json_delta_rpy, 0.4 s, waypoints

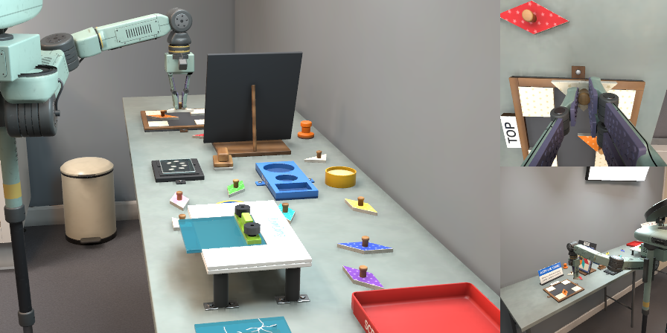R 494 520 90, 0 -2 -100, -96 -29 1, 12. Base. Camera 858 -1690 589, -6 95 -30, 100 7 1

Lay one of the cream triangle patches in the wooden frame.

{"arm": {"position": {"x": 0.6, "y": 34.7, "z": -37.9}, "rotation": {"roll": 0.9, "pitch": -0.1, "yaw": -1.9}, "grip": 0.00}, "base": {"forward": 0.1, "left": -0.2, "turn_left": 0.0}}
